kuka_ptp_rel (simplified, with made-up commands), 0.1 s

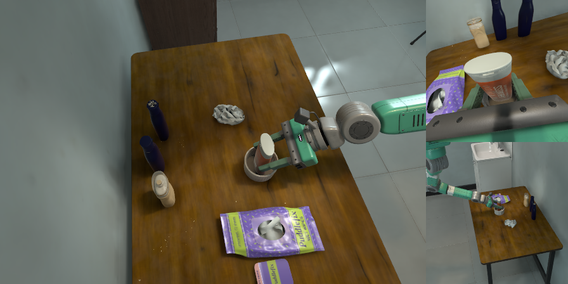R joints -98 45 131 100 -2 -14 143, 453 31 75, 79 -30 -53, -36 -93 0, 54. Torso joints 286. Base. Camera 674 216 652, -20 -43 -88, -88 47 -3

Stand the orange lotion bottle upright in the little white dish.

PTP_REL {A1 0.00, A2 0.18, A3 -0.01, A4 0.32, A5 -0.06, A6 -0.20, A7 -0.08}
GRIP(50.1)
